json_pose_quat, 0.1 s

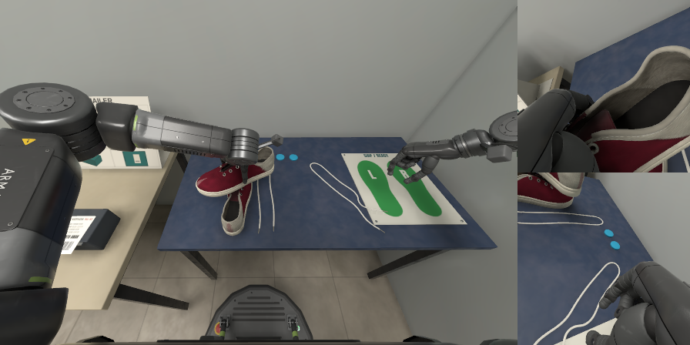R 436 -431 200, -13 12 -98, 71 71 0, 17, tips 15 24 124, 15 70 126, 6 43 74, -10 40 66, -21 39 60. L 499 64 151, 0 1 -100, -91 -42 0, 72, tips 15 -3 125, 21 -88 125, 4 -91 125, -12 -94 122, -27 -94 107. Base. Head 0 46. Camera 99 -2 603, 66 0 -75, 0 -100 0
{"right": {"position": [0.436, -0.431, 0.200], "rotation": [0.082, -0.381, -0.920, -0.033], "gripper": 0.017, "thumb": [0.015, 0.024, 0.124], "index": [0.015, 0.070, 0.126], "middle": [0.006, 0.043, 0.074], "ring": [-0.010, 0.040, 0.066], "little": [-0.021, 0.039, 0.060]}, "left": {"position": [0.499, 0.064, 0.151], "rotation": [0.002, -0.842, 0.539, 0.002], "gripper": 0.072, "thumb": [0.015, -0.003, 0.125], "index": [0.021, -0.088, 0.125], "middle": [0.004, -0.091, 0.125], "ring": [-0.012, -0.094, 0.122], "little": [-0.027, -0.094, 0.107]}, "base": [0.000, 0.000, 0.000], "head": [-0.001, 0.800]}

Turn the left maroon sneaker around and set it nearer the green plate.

{"right": {"thumb": [0.015, 0.025, 0.125], "index": [0.016, 0.069, 0.126], "little": [-0.022, 0.039, 0.060]}, "left": {"position": [0.496, 0.040, 0.152], "rotation": [0.002, -0.793, 0.610, 0.002], "gripper": 0.057, "thumb": [0.015, -0.037, 0.120], "index": [0.021, -0.071, 0.124], "middle": [0.004, -0.083, 0.124], "ring": [-0.013, -0.090, 0.122], "little": [-0.027, -0.092, 0.108]}}
